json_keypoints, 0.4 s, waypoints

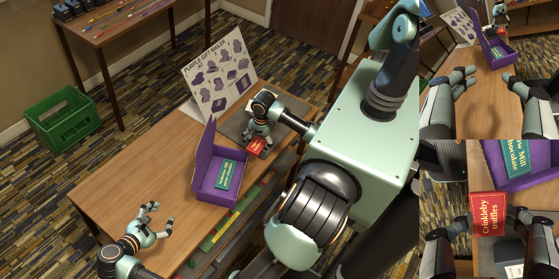R 392 -246 926, 0 0 -100, 100 0 0, 53, tips 0 -35 145, 12 35 146, -12 35 146. L 467 248 1037, 7 -91 -41, -97 4 -24, 44, tips 0 31 145, 12 -30 147, -12 -30 147. Base. Camera 62 587 2010, 36 -53 -77, -83 -56 0
{"right": {"points": [391.9, -245.8, 1045.7, 355.2, -245.9, 925.8, 428.2, -245.7, 925.6], "thumb": [0.0, -35.4, 145.0], "index": [11.5, 34.7, 146.2], "middle": [-11.5, 34.7, 146.3]}, "left": {"points": [459.5, 357.6, 1085.6, 436.1, 249.4, 1029.3, 498.4, 247.0, 1044.7], "thumb": [0.0, 31.3, 145.4], "index": [11.5, -30.0, 146.8], "middle": [-11.5, -29.9, 146.9]}, "base": [0.0, 0.0, 0.000]}

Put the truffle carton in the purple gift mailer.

{"right": {"points": [391.7, -246.4, 1045.8, 362.4, -246.5, 925.9, 420.4, -246.4, 925.8], "thumb": [0.0, -21.7, 142.1], "index": [11.5, 23.9, 144.3], "middle": [-11.5, 24.0, 144.4]}, "left": {"points": [459.1, 356.9, 1086.0, 435.5, 248.7, 1029.5, 498.5, 246.3, 1045.1], "thumb": [0.0, 31.6, 145.5], "index": [11.5, -30.9, 146.8], "middle": [-11.5, -30.9, 147.0]}, "base": [1.0, 2.6, 0.082]}
